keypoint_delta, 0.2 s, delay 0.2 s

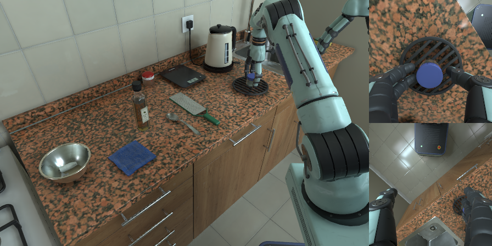R 577 361 862, 0 100 0, -100 0 7, 152, tips 0 -92 177, 15 90 178, -15 90 178. L 323 605 1088, 0 100 -1, 6 -1 -100, 72, tips 0 48 176, 15 -46 178, -15 -46 178. Camera 658, -2 63 78, 100 2 0

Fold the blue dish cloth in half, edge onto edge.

R500500500 L496442495500500496499500505t500500500m500499500
